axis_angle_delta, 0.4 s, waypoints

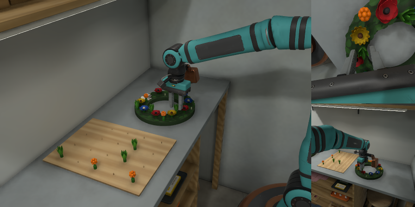R 614 33 61, 0 0 -100, 100 6 0, 32. Camera 35 915 692, 53 -68 -51, -80 -60 -4

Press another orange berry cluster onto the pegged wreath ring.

position: 0.0 0.3 1.5; rotation: 0.42 0.91 -0.05 0.1; gripper: 3.2
